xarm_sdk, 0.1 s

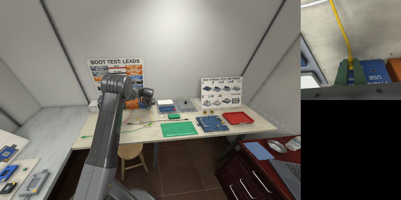R 275 -680 45, 22 -29 -93, 79 61 -1, 9. Base. Camera -124 -77 666, 43 -68 -60, -85 -53 0
arm.set_servo_cartesian([275.2, -680.0, 45.4, -179.7, 21.5, 127.9])
arm.set_gripper_position(71)
base.move(0.0, 0.0, 0.0)

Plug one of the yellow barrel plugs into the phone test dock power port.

arm.set_servo_cartesian([280.9, -687.2, 44.7, -179.9, 20.8, 127.8])
arm.set_gripper_position(0)
